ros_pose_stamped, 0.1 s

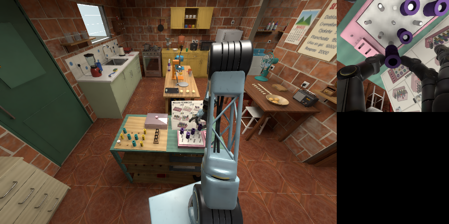R 600 -274 1031, 7 3 -100, 88 47 8, 28, tips 0 -28 175, 30 94 177, 0 24 177, -30 94 176. Base. Head -15 41. Camera 21 181 1765, 73 -20 -65, -27 -96 0
pose: {position: {x: 0.5997, y: -0.2739, z: 1.0314}, orientation: {x: 0.515, y: 0.856, z: 0.031, w: 0.022}}
gripper: {position: 0.0284}
thumb: {thumb_x: 0.0000, thumb_y: -0.0275, thumb_z: 0.1750}
index: {index_x: 0.0303, index_y: 0.0944, index_z: 0.1766}
middle: {middle_x: 0.0000, middle_y: 0.0242, middle_z: 0.1766}
ring: {ring_x: -0.0303, ring_y: 0.0940, ring_z: 0.1762}
base: {forward: 0.0000, left: 0.0000, turn_left: 0.000}
head: {pan: -0.269, tilt: 0.708}

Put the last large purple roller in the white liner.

pose: {position: {x: 0.6013, y: -0.2733, z: 1.0199}, orientation: {x: 0.516, y: 0.856, z: 0.026, w: 0.019}}
gripper: {position: 0.0138}
thumb: {thumb_x: 0.0000, thumb_y: -0.0123, thumb_z: 0.1700}
index: {index_x: 0.0303, index_y: 0.0940, index_z: 0.1768}
middle: {middle_x: 0.0000, middle_y: 0.0022, middle_z: 0.1686}
ring: {ring_x: -0.0303, ring_y: 0.0941, ring_z: 0.1761}
base: {forward: -0.0001, left: 0.0000, turn_left: 0.000}
